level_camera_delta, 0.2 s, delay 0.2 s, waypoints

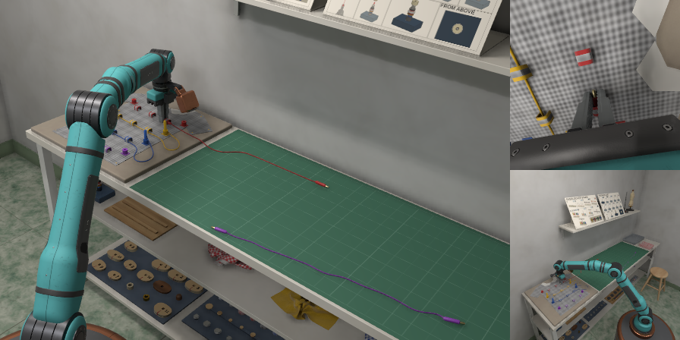R -304 1020 1975, 0 100 0, 63 0 77, 10. Base. Camera 1054, 2 53 85, 100 -4 0

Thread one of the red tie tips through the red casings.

R475500520500499500490 B500500500
